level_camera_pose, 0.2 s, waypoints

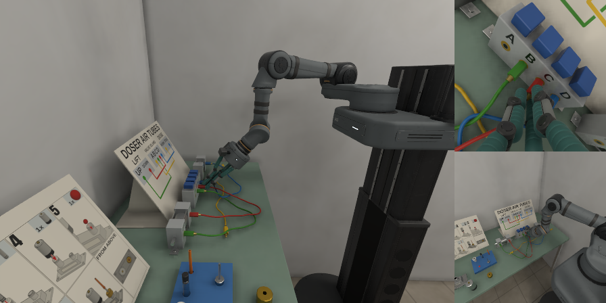R -78 426 796, -68 74 -3, -74 -68 4, 9. Base. Camera 477, 0 34 94, 100 -1 0
R481606449432574497426432504009 B500500500

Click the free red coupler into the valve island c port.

R481606449432574497426432504023
